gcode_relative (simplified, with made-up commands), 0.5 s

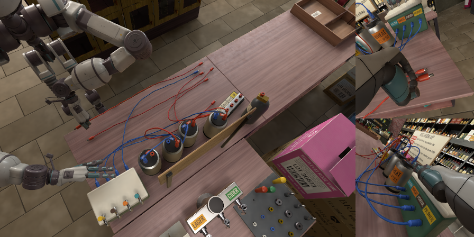R 868 -72 150, 28 38 -88, 49 73 47, 36, tips 73 128 92, 38 178 119, 6 190 126. L 536 -13 69, 3 -13 -99, -99 -17 0, 0, tips 25 -47 133, 28 -64 135, 9 -56 79. Base. Camera 1188 134 1184, -30 27 -91, 58 81 4

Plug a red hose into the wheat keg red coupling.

T2 G91 G1 X39.3 Y16.3 Z51.9 A10.5 B-6.9 C-7.8 S0.2
